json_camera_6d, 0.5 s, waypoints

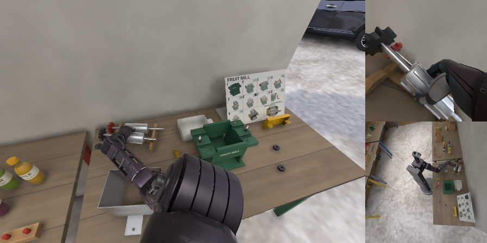R -288 77 793, 0 41 91, 2 -91 41, 44, tips 14 8 104, 17 64 105, 3 64 106, -10 64 102, -23 67 92. Base. Head -76 44. Camera 685, 0 -72 -69
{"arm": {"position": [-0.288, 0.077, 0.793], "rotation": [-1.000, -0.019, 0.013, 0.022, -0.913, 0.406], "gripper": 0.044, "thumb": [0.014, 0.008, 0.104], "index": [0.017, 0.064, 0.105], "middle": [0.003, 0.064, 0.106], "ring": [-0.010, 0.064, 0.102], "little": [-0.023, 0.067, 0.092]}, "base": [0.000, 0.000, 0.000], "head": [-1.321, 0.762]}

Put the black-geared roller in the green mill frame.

{"arm": {"position": [-0.288, 0.057, 0.772], "rotation": [-1.000, -0.020, 0.001, 0.019, -0.915, 0.403], "gripper": 0.029, "thumb": [0.015, 0.039, 0.097], "index": [0.017, 0.046, 0.101], "middle": [0.003, 0.055, 0.103], "ring": [-0.010, 0.059, 0.101], "little": [-0.023, 0.065, 0.092]}, "base": [0.000, 0.000, 0.000], "head": [-1.311, 0.763]}
